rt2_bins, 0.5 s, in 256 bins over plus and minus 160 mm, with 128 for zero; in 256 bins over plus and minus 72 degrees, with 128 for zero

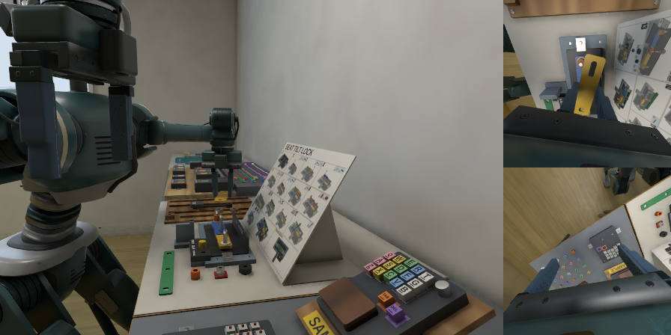R 334 -447 298, 0 0 -100, 0 100 0, 110. L 357 129 129, 0 1 -100, 100 4 0, 31. Base. Camera 518 -736 332, -9 99 -15, 100 9 1

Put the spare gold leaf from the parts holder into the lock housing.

0 128 128 128 128 128 128 0 140 65 111 127 128 153 255 128 128 128
